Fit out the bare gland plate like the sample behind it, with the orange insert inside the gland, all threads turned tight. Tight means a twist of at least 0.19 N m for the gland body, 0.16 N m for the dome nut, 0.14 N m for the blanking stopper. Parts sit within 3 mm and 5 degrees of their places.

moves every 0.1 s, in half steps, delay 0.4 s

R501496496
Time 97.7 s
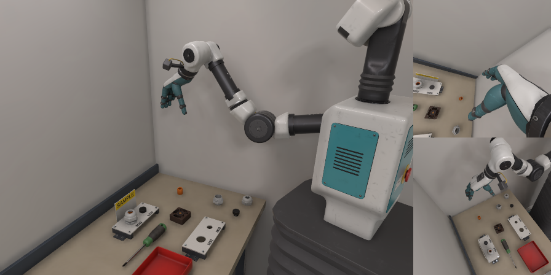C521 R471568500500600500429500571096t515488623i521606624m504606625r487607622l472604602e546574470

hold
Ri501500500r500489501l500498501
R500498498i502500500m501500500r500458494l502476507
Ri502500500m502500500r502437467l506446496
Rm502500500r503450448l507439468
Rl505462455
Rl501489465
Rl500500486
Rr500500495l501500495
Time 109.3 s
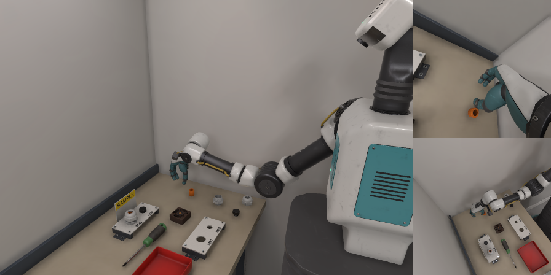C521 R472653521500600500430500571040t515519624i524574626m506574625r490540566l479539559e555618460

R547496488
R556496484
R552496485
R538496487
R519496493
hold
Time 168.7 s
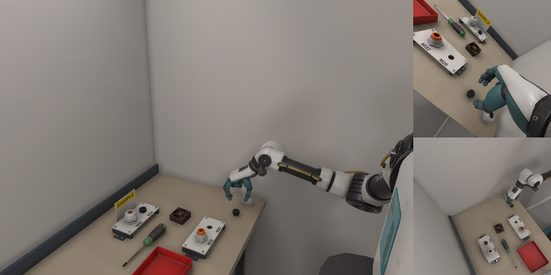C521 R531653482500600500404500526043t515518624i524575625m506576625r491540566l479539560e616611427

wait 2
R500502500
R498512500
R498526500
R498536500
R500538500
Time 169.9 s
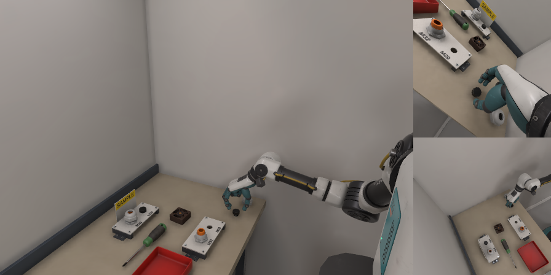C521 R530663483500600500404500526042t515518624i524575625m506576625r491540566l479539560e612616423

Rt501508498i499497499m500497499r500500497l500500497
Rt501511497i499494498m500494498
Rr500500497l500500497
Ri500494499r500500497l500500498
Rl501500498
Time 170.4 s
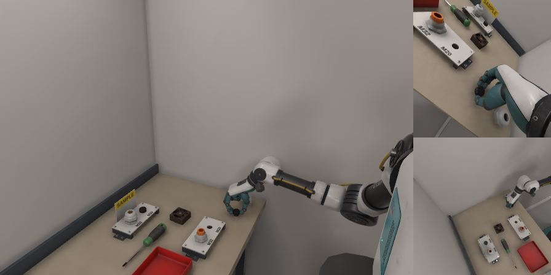C521 R530666483500600500404500526023t515528624i524566625m506567625r491540566l479539559e612616422

R500492498r500500497l501501498
R500484498r499500497l500501498
R499468496500498500500
R497452492500492500500r500501498l500500498
R490438488500480500500
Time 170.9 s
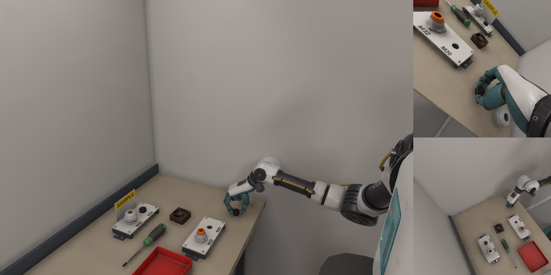C521 R530666483500600500404500526021t515529623i524564625m506565625r491540561l479539555e612616422

R481432481500464500500
R471432470500446500500r499501499l500501499
R461438462500430500500
R452450453500420500500
R445466449498418500500t501509498r500502499l500501499
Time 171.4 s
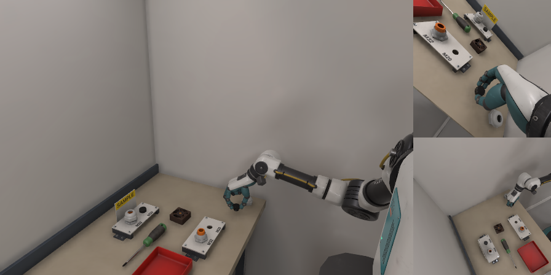C521 R529656481500600500402500517021t515529623i524564625m506565625r491540557l479540552e612612427

R442480445498418498500
R442494443500418498500
R444504445500422500500
R449514450500428500500
R460516458500440500500
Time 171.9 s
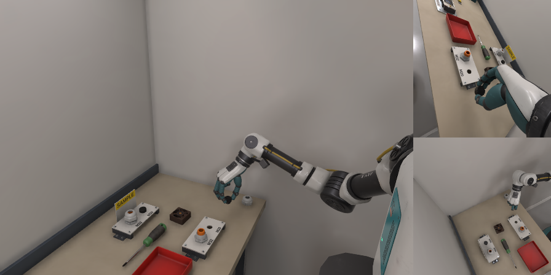C521 R518644471499600500411499455021t515529624i524564625m506565625r490542556l478542551e590610429

R475514470502456500500
R489508482502476500500
R497502492500490500500
hold
R502496498
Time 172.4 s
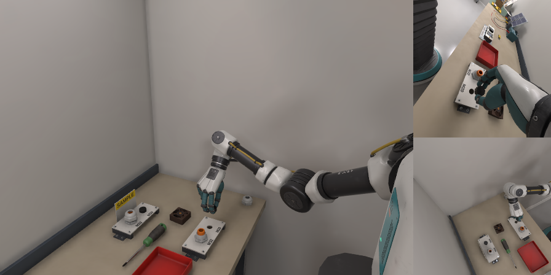C521 R505647459500600499453499412021t515529624i524564625m506565625r490543556l478542551e564604423

hold
hold
hold
hold
R502506498
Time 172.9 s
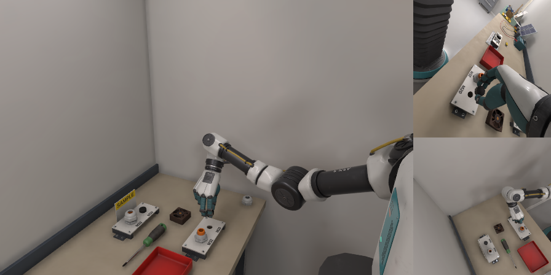C521 R504648458500600499459500409021t515529624i524564625m506565625r490543556l478542551e562603422

R502516498
R499528496
R499536496
R499538496500500500500
R502532498
R502524498500500500500
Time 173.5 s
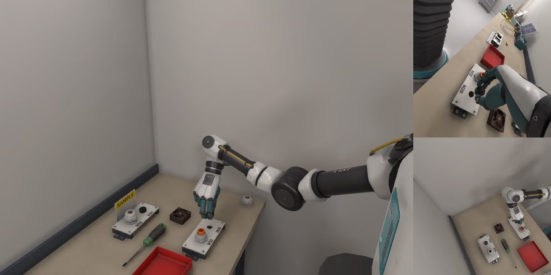C521 R504652458500600499459499409021t515529624i524564625m506565625r490543556l478542551e561603422

R501516496
R501508496
R501502496
hold
hold
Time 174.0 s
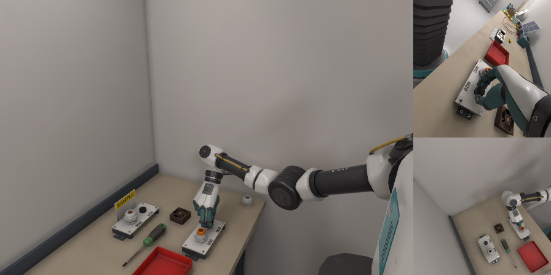C521 R504660458500600499459499409021t515529624i524564625m506565625r490543556l478542551e559601421

hold
R502500498500526500500t501513497i498492498m500494499
R502502498500550500500t501515496i498492497m500494498
R501500496500564500500i498491497m500493498
R501502496500574500500
R501502496500592500500
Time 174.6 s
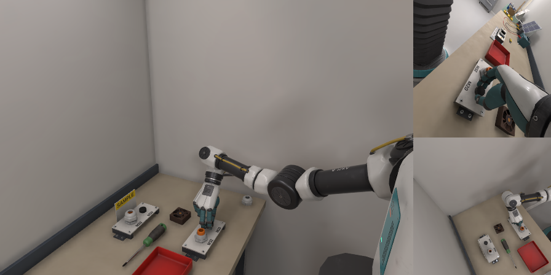C521 R504661458500600499458499409021t515529624i524564625m506565624r490543556l478542551e561603421

R501500496500606500500
R501500496500610500500
R501502496500612502500
R499502496500612502500
R499502496500614500500
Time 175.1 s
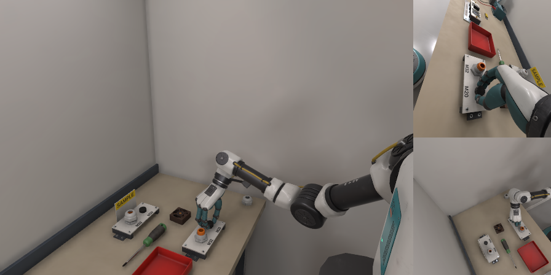C521 R504661458500600499412500453020t515529624i524564625m506565625r490543556l478542551e582620416

R499502496500612500500t503515496
R499502496502612500500
R500502498502616500500
R500502498500618500500
R500502498500618500500
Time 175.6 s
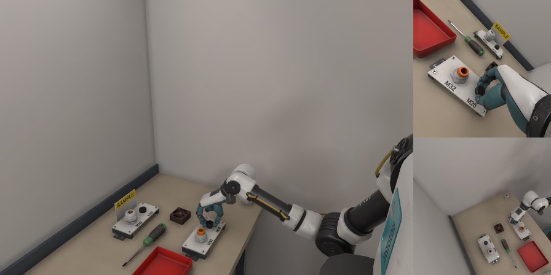C521 R504661457499600499411500546020t514529624i524564625m506565625r490543556l478542551e586631398

R500502498500618498500
R500502498500618498500
R500502498502618498500
R500500498502616498500
R500500498500610498500
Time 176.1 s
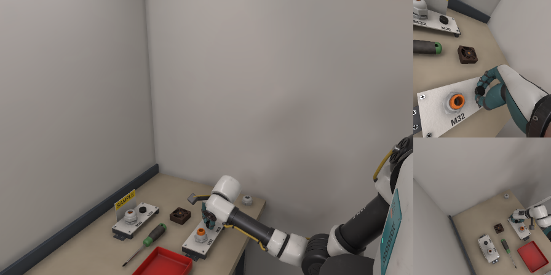C521 R504661458498600500491500600020t515529624i524564625m506564625r490543556l478542551e567629385

R502500498500596500500
R502500498500578500500
R502500498500566500500
R502500498500558500500t502511497i499494498m500495498
R502500498500536498500t501503500i500498500m500499500
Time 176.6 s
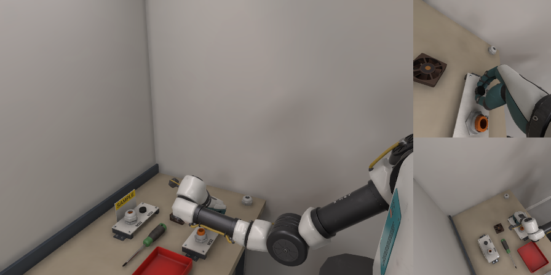C521 R504661458499600501577500564020t514529624i524563625m506565625r490543556l478542551e547612393

R501500496500512500500t500499500i500501500m500501500
Rt500496500i500503500m500503500
Rt501494500i500506500m500505500
Rt501492500i499509500m500508500r500498503l500499501
Rt501495500m500505500r500498506l501498505
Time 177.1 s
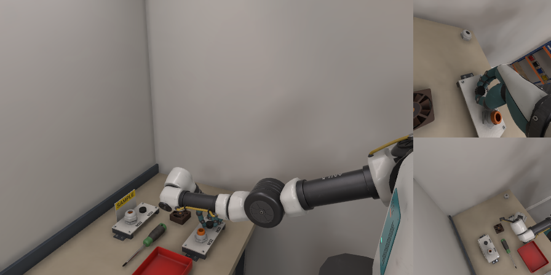C521 R504661458501600502597499523021t514529624i524564625m506566625r490543556l478542551e538598400

Ri500503500r500499505l500498504
R502496498498500500500r500500503l501499506
R502496498496498501500r500500502
R502496500498480500500r500500502l501499504
R502496498500454500500r500500502l500500502
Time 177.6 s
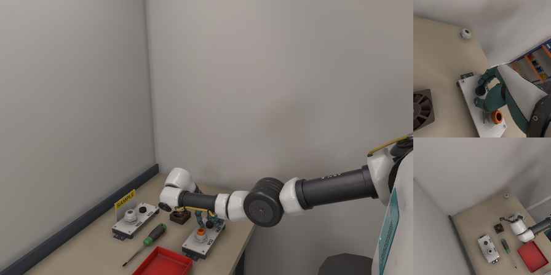C521 R504662458500600502597499524038t515521624i523574625m506573625r490541560l478540554e539599399

R503496495500438500500r500500502
R503494495500424500500r500500502
R502496498500406500500
R502498498500394500500r500499501
R502496498500388500500
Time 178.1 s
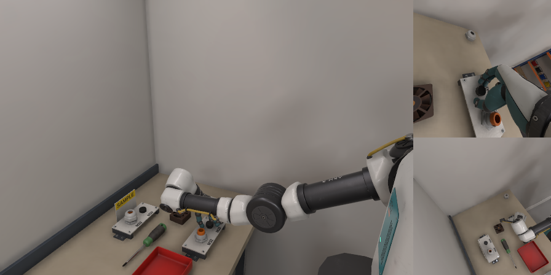C521 R504662458500600500590500543038t515520624i524573625m506573625r490541564l479539559e544608395

R502494498502388500500
R502494498502388502500
R502496498500388502500
R500496498500388500500
R500496498500388500500
